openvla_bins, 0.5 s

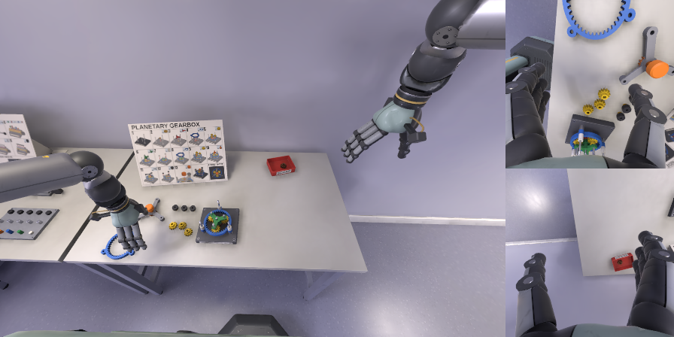R 337 -43 518, 0 69 73, -100 -2 2, 126, tips 0 -75 145, 23 74 147, 0 74 147, -23 74 147. L -402 214 677, 0 70 72, -18 -71 69, 119, tips 0 68 146, 23 -68 147, 0 -69 147, -23 -69 147. Base. Camera 745, 0 -68 -73

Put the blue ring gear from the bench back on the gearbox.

127 128 128 128 128 128 255 128 128 128 128 128 128 128 128 128 128 128 128 53 149 133 127 109 108 248 128 128 127 128 128 128 128 128 127 128 129 128 128 128 128
